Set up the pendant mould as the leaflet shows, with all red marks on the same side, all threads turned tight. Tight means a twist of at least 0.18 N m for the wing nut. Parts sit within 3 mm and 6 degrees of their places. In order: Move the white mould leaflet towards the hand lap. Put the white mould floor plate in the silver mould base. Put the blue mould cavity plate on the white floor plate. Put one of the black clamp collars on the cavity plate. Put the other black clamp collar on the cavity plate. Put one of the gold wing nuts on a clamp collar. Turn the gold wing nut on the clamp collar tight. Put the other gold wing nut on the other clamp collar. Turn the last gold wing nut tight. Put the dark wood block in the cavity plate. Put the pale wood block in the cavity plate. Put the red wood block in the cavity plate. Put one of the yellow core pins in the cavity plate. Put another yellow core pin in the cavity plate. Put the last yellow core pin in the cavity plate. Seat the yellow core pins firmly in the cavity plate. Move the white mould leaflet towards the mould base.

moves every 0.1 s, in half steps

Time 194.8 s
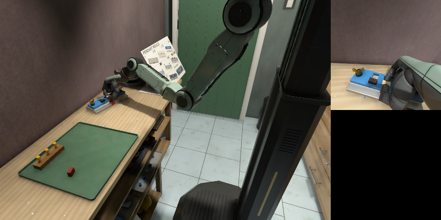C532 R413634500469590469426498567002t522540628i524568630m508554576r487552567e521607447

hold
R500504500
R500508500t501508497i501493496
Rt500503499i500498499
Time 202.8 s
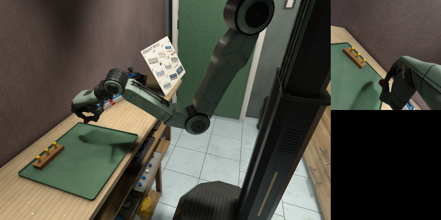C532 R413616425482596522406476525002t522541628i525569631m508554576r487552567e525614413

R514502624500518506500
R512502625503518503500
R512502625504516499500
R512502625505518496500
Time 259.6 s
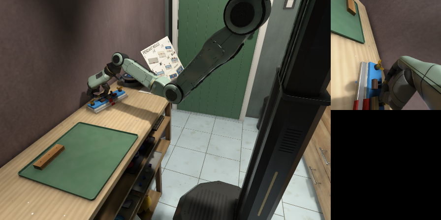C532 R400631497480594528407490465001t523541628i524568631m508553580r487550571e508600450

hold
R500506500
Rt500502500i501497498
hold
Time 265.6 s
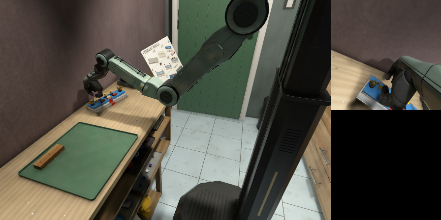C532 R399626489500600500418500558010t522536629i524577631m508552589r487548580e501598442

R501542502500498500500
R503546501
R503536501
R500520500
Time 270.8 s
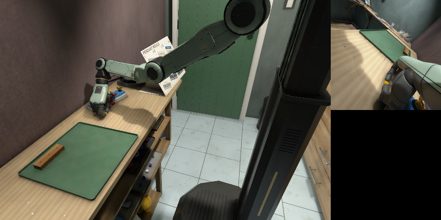C532 R414645471500600500481500402003t522540629i524570630m508553581r487550572e488578459

Rt500494500i499508500m500500501r500500501
Ri499509500m500500505r500499504
Rt500497500i499508500m500500507r500499506
Ri499505500m500500506r500499506
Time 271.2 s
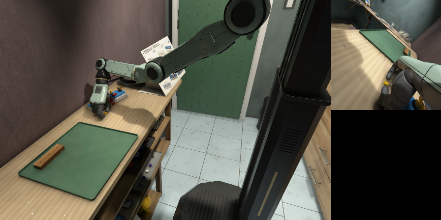C532 R414645471500600500481500402012t522535628i523579630m508552586r487549576e488578459

Ri499503501m500500504
Rr500500502
Ri500500501
hold
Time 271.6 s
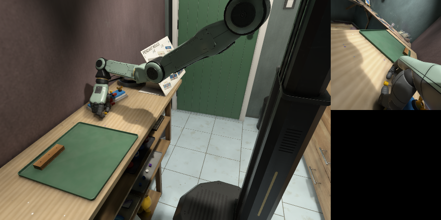C532 R414645471500600500481500402013t522535628i523580630m508552589r487549579e488578459

Ri500499501
R500500500i500499501
R500496500i500498501
R500488500
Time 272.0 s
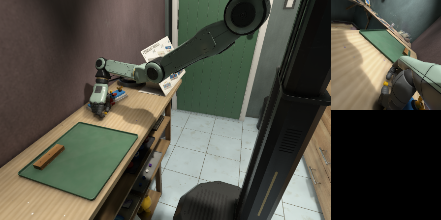C532 R414644471500600500481500402012t522535628i523579631m508552589r487549579e488578459

R500478500
R500466500i500499499
R500456500
R500466500
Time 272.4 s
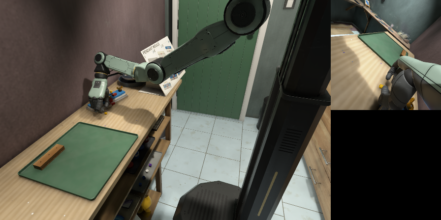C532 R414636471500600500481500402011t522535628i523578631m508552589r487549579e488579458

R500486500
hold
hold
hold
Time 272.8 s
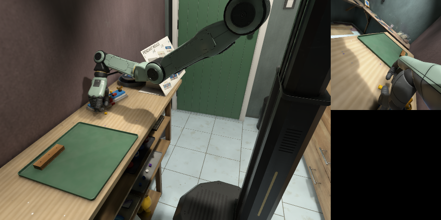C532 R414636471500600500481500402011t522535628i523578630m508552589r487549579e488579459

hold
hold
hold
hold
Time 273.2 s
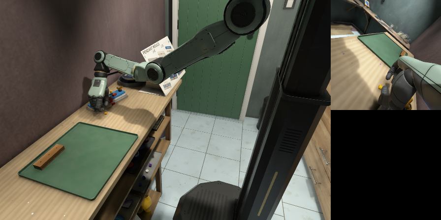C532 R414635471500600500481500402011t522535628i523578630m508552589r487549579e488579459

R500500500500518500500
R500498500500536500500
R504500499500552500500
R503498501501562502500
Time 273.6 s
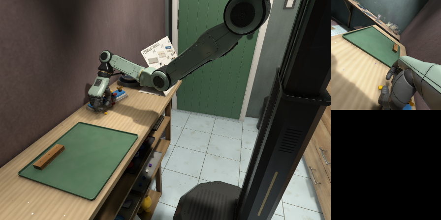C532 R414635471500600500452500412011t522535628i523578630m508552589r487549579e495587456

R503500501501568502500
R502498499500572500500
R504500499500572500500
R502500499501570502500
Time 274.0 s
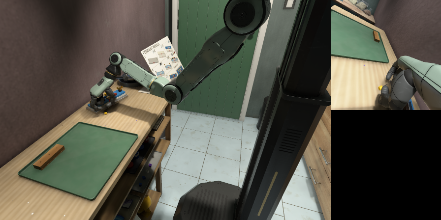C532 R415635471500600500413500450011t522535628i523578630m508552589r487549579e507600449

R502498499500572500500
R502498499500572500500
R502500499502570499500
R502500499502570499500
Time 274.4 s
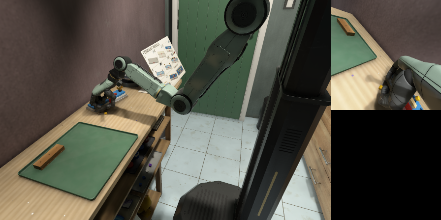C532 R415634472500600499400500503011t522535628i523578630m508552589r487549579e516607440

R502498499502572499500
R502498499502572499500
R500500500502572499500
R500500500502572499500
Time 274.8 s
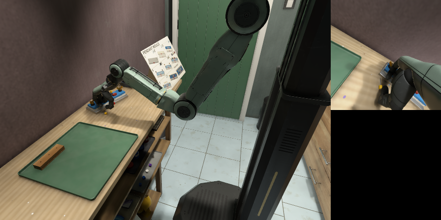C532 R415634472500600499417500555011t522535628i523578630m508552589r487549579e518610432

R502500499502570499500
R502500499501570497500
R500498500501572497500
R500498500501572497500
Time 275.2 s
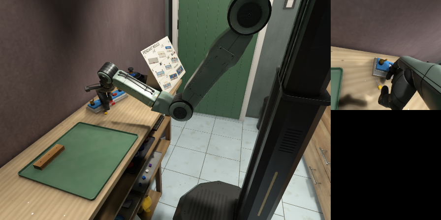C532 R416633472499600499458500591011t522535628i523578630m508552589r487549579e512608428

R500500500501568497500
R501500497501562497500
R502506499501550497500
R500514500501536496500
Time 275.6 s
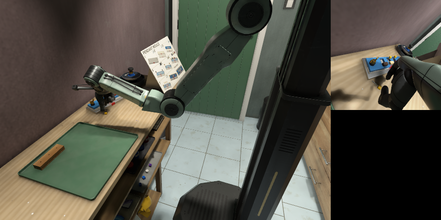C532 R416634472499600500500500600011t522535628i523578630m508552589r487549579e503603427

R500512500501518496500
hold
R500500500500500500500
hold
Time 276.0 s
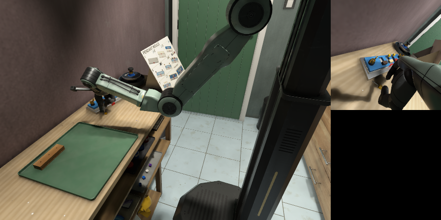C532 R416635472500600500505500600011t522535628i523578630m508552589r487549579e501601427

hold
hold
hold
R499522498500502500500
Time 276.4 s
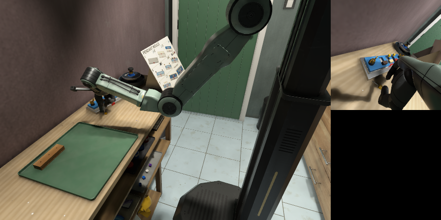C532 R416636472500600500505500600011t522535628i523578630m508552589r487549579e501601427

R499542498500506500500
R500546500
R500536500
R500520500
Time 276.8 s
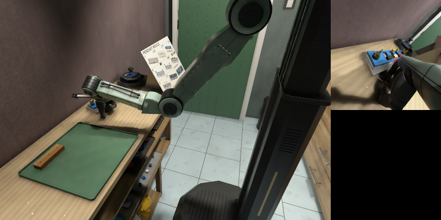C532 R416645472500600500507500600011t522535628i523578630m508552589r487549579e501602426

R502506499
hold
R500502500t500501500i500499500
Rt500504500i500496500
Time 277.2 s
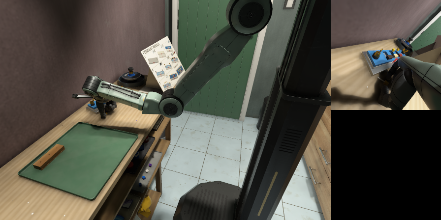C532 R416645472500600500507500600011t522535629i523577630m508552589r487549579e502602426

Ri500496501
Rt500504500i500496501
Ri500496501
Ri501495500
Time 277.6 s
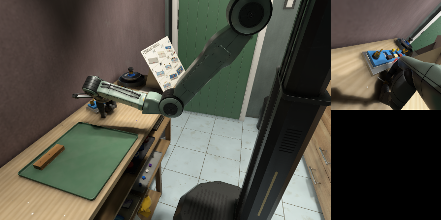C532 R416645472500600500507500600003t522540629i524572630m508552589r487549579e502602426

Rt500502500i501495500
Rt500503500i501495500
Rt500499500i499500500
Rt500501498i500499499m500500499r500500499
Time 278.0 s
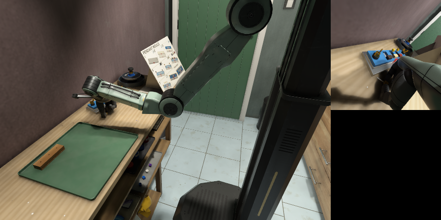C532 R416645472500600500507500600002t522540629i524569630m508552589r487549579e502602426

Rt500502498m500500496r500500496
Rt500503499i500497500
Rm500500496r500500496
Rm500500496r500500497
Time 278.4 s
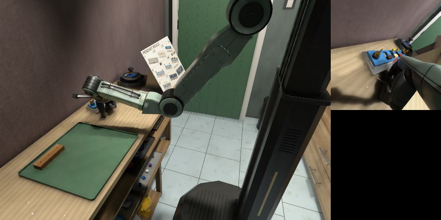C532 R416645472500600500507500600001t522540628i525568630m508553584r487549575e502602426

Rt501503499m500500496r500501497
Rm500500497
R500498500r500501498
R500494500
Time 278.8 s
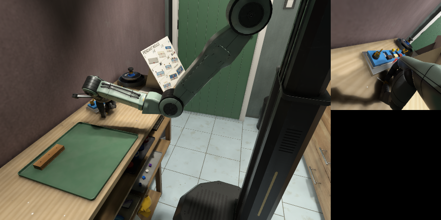C532 R416645472500600500507500600000t522541628i524568631m508553581r487550572e502602426

R500488500
R500480500t500503499i501497498
R500472500
R499468498499498498500
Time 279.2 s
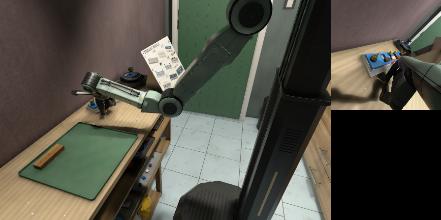C532 R416640472500600500507500600000t522541628i525568630m508553581r487550571e501601426

R496468493499484490500
R493470485500466481500
R491478478504452473500
R491486472506444468500
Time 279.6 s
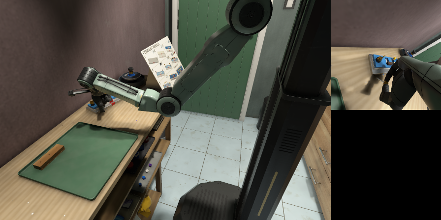C532 R415634468516599504478499598000t522541628i525568630m508553581r487550571e499600425

R490490470508442468500
R491490467511442469500
R491490467516440472500
R493492466519440475500
